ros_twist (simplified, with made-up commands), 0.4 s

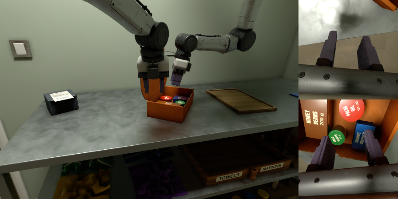R 197 60 133, 12 18 -98, 77 -63 -2, 52. L 81 271 170, 16 -18 -97, -63 -78 4, 38. Base. Camera -359 606 347, 76 -54 -37, -58 -81 0

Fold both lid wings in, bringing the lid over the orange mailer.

right_twist: {linear: {x: 0.136, y: -0.225, z: 0.066}, angular: {x: 0.12, y: -0.02, z: 1.09}}
right_gripper: {position: 0.039}
left_twist: {linear: {x: 0.129, y: 0.074, z: 0.015}, angular: {x: -0.12, y: -0.25, z: -0.77}}
left_gripper: {position: 0.038}
cmd_vel: {linear: {x: 0.000, y: 0.000}, angular: {z: 0.000}}
